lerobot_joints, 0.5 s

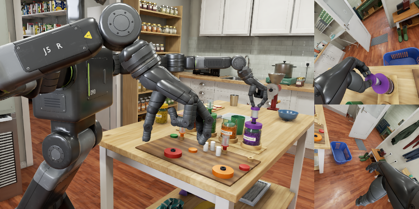R joints 71 82 -49 115 86 -76 18, 416 -364 315, 0 0 -100, 97 26 0, 91, tips 15 -6 124, 24 100 125, 6 100 125, -10 41 66, -21 39 60. L joints 91 43 -87 39 86 -56 3, 668 469 228, -1 0 -100, -99 -12 1, 13, tips 15 -33 124, 24 -61 125, 6 -61 125, -10 -40 66, -21 -39 60. Torso joints 385. Base. Camera 497 -830 480, -24 95 -21, 97 25 3
{"right_j1.pos": 71.2, "right_j2.pos": 81.6, "right_j3.pos": -48.8, "right_j4.pos": 115.1, "right_j5.pos": 85.7, "right_j6.pos": -76.4, "right_j7.pos": 18.3, "right_grip.pos": 94, "right_thumb_x.pos": 14.8, "right_thumb_y.pos": -5.8, "right_thumb_z.pos": 124.3, "right_index_x.pos": 23.8, "right_index_y.pos": 99.7, "right_index_z.pos": 125.1, "right_middle_x.pos": 5.9, "right_middle_y.pos": 99.8, "right_middle_z.pos": 125.0, "right_ring_x.pos": -10.0, "right_ring_y.pos": 40.7, "right_ring_z.pos": 66.0, "right_little_x.pos": -21.1, "right_little_y.pos": 39.2, "right_little_z.pos": 59.9, "left_j1.pos": 91.2, "left_j2.pos": 43.1, "left_j3.pos": -87.5, "left_j4.pos": 39.3, "left_j5.pos": 86.0, "left_j6.pos": -56.2, "left_j7.pos": 3.4, "left_grip.pos": 13, "left_thumb_x.pos": 15.0, "left_thumb_y.pos": -33.2, "left_thumb_z.pos": 124.2, "left_index_x.pos": 23.6, "left_index_y.pos": -60.8, "left_index_z.pos": 125.2, "left_middle_x.pos": 5.7, "left_middle_y.pos": -61.3, "left_middle_z.pos": 125.4, "left_ring_x.pos": -9.6, "left_ring_y.pos": -40.3, "left_ring_z.pos": 66.4, "left_little_x.pos": -21.2, "left_little_y.pos": -39.1, "left_little_z.pos": 59.5, "t1.pos": 384.6, "forward.pos": 0.0, "left.pos": 0.0, "turn_left.pos": 0.0}

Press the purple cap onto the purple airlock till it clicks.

{"right_j1.pos": 71.2, "right_j2.pos": 81.7, "right_j3.pos": -48.8, "right_j4.pos": 115.1, "right_j5.pos": 85.8, "right_j6.pos": -76.3, "right_j7.pos": 18.3, "right_grip.pos": 95, "right_thumb_x.pos": 14.8, "right_thumb_y.pos": -6.1, "right_thumb_z.pos": 124.6, "right_index_x.pos": 23.8, "right_index_y.pos": 99.7, "right_index_z.pos": 125.1, "right_middle_x.pos": 6.3, "right_middle_y.pos": 100.3, "right_middle_z.pos": 125.0, "right_ring_x.pos": -10.1, "right_ring_y.pos": 40.7, "right_ring_z.pos": 65.7, "right_little_x.pos": -20.9, "right_little_y.pos": 39.2, "right_little_z.pos": 60.0, "left_j1.pos": 92.7, "left_j2.pos": 43.5, "left_j3.pos": -87.3, "left_j4.pos": 40.5, "left_j5.pos": 85.3, "left_j6.pos": -58.0, "left_j7.pos": 4.4, "left_grip.pos": 52, "left_thumb_x.pos": 14.9, "left_thumb_y.pos": -13.0, "left_thumb_z.pos": 125.2, "left_index_x.pos": 23.5, "left_index_y.pos": -83.6, "left_index_z.pos": 125.1, "left_middle_x.pos": 5.8, "left_middle_y.pos": -81.5, "left_middle_z.pos": 125.6, "left_ring_x.pos": -9.6, "left_ring_y.pos": -40.4, "left_ring_z.pos": 66.5, "left_little_x.pos": -20.5, "left_little_y.pos": -39.2, "left_little_z.pos": 59.5, "t1.pos": 384.6, "forward.pos": 0.0, "left.pos": -0.1, "turn_left.pos": 0.0}
